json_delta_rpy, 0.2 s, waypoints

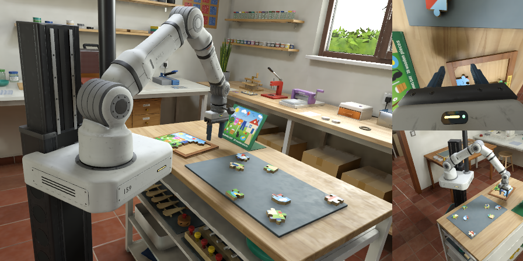R 129 606 68, -1 0 -100, -37 -93 0, 63. Base. Camera 617 -568 507, -42 85 -31, 88 47 8

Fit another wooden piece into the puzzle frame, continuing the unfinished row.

{"arm": {"position": {"x": 67.1, "y": -14.1, "z": -0.2}, "rotation": {"roll": 0.0, "pitch": 0.0, "yaw": -4.0}}, "base": {"forward": 0.1, "left": 0.0, "turn_left": 0.0}}
